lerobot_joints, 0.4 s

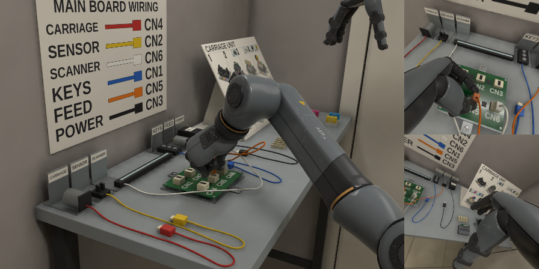R joints 92 51 -60 123 71 -98 89, 505 12 310, 0 0 -100, 100 0 0, 96, tips 17 -13 122, 29 106 124, 6 107 125, -18 107 121. L joints 18 25 -5 103 18 -83 87, 641 289 51, 31 -55 -78, -53 -78 33, 1, tips 9 -32 123, 24 -54 124, 6 -45 63, -14 -43 56. Torso joints 606. Base. Camera 49 827 378, 72 -62 -31, -65 -76 3
{"right_j1.pos": 92.4, "right_j2.pos": 50.8, "right_j3.pos": -60.4, "right_j4.pos": 122.8, "right_j5.pos": 71.3, "right_j6.pos": -98.0, "right_j7.pos": 88.6, "right_grip.pos": 100, "right_thumb_x.pos": 16.8, "right_thumb_y.pos": -12.7, "right_thumb_z.pos": 121.9, "right_index_x.pos": 29.1, "right_index_y.pos": 105.9, "right_index_z.pos": 123.5, "right_middle_x.pos": 5.6, "right_middle_y.pos": 107.0, "right_middle_z.pos": 124.6, "right_ring_x.pos": -18.0, "right_ring_y.pos": 106.8, "right_ring_z.pos": 121.1, "left_j1.pos": 17.6, "left_j2.pos": 24.6, "left_j3.pos": -4.6, "left_j4.pos": 103.4, "left_j5.pos": 17.9, "left_j6.pos": -83.4, "left_j7.pos": 86.8, "left_grip.pos": 1, "left_thumb_x.pos": 8.7, "left_thumb_y.pos": -31.8, "left_thumb_z.pos": 122.8, "left_index_x.pos": 24.1, "left_index_y.pos": -54.0, "left_index_z.pos": 123.8, "left_middle_x.pos": 5.6, "left_middle_y.pos": -44.7, "left_middle_z.pos": 63.1, "left_ring_x.pos": -13.6, "left_ring_y.pos": -43.2, "left_ring_z.pos": 56.0, "t1.pos": 606.1, "forward.pos": 0.0, "left.pos": 0.0, "turn_left.pos": 0.0}

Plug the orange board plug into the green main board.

{"right_j1.pos": 92.4, "right_j2.pos": 50.5, "right_j3.pos": -60.6, "right_j4.pos": 122.2, "right_j5.pos": 71.1, "right_j6.pos": -97.8, "right_j7.pos": 88.3, "right_grip.pos": 100, "right_thumb_x.pos": 16.8, "right_thumb_y.pos": -12.7, "right_thumb_z.pos": 121.9, "right_index_x.pos": 29.1, "right_index_y.pos": 105.9, "right_index_z.pos": 123.5, "right_middle_x.pos": 5.6, "right_middle_y.pos": 107.0, "right_middle_z.pos": 124.6, "right_ring_x.pos": -18.0, "right_ring_y.pos": 106.8, "right_ring_z.pos": 121.1, "left_j1.pos": 17.1, "left_j2.pos": 24.1, "left_j3.pos": -5.2, "left_j4.pos": 101.8, "left_j5.pos": 17.3, "left_j6.pos": -81.5, "left_j7.pos": 86.7, "left_grip.pos": 0, "left_thumb_x.pos": 20.2, "left_thumb_y.pos": -58.9, "left_thumb_z.pos": 113.4, "left_index_x.pos": 22.6, "left_index_y.pos": -32.5, "left_index_z.pos": 112.5, "left_middle_x.pos": 5.6, "left_middle_y.pos": -44.8, "left_middle_z.pos": 63.1, "left_ring_x.pos": -13.4, "left_ring_y.pos": -43.3, "left_ring_z.pos": 56.0, "t1.pos": 605.7, "forward.pos": 0.0, "left.pos": 0.0, "turn_left.pos": 0.0}
